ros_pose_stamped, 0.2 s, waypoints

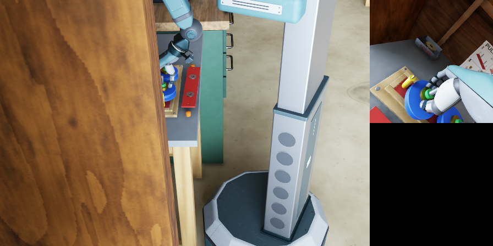R 361 177 926, 0 0 -100, 88 47 0, 31, tips 16 22 124, 24 68 125, 6 68 125. Base. Camera -408 1299 1847, 40 -66 -63, -87 -48 -6
pose: {position: {x: 0.3606, y: 0.1769, z: 0.9259}, orientation: {x: -0.516, y: -0.857, z: 0.002, w: 0.001}}
gripper: {position: 0.0309}
thumb: {thumb_x: 0.0155, thumb_y: 0.0221, thumb_z: 0.1244}
index: {index_x: 0.0240, index_y: 0.0678, index_z: 0.1254}
middle: {middle_x: 0.0060, middle_y: 0.0683, middle_z: 0.1255}
base: {forward: 0.0000, left: 0.0000, turn_left: 0.000}

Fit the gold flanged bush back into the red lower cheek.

pose: {position: {x: 0.3607, y: 0.1771, z: 0.9230}, orientation: {x: -0.516, y: -0.857, z: 0.001, w: 0.001}}
gripper: {position: 0.0164}
thumb: {thumb_x: 0.0171, thumb_y: 0.0414, thumb_z: 0.1194}
index: {index_x: 0.0227, index_y: 0.0584, index_z: 0.1231}
middle: {middle_x: 0.0058, middle_y: 0.0597, middle_z: 0.1223}
